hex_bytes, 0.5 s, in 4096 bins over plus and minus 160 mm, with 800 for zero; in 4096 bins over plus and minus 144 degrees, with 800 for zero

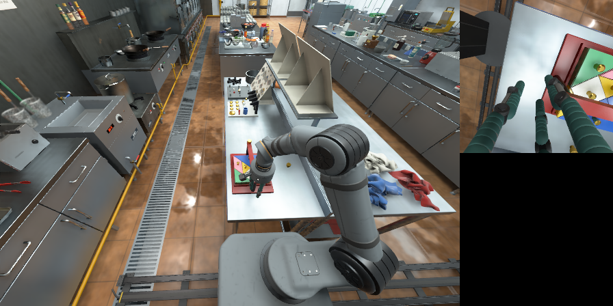R 135 693 368, 1 100 -1, -88 1 47, 44. Base. Camera 1635, 0 75 66, 100 0 0

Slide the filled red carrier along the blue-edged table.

7B982FC29800800800A86800800800
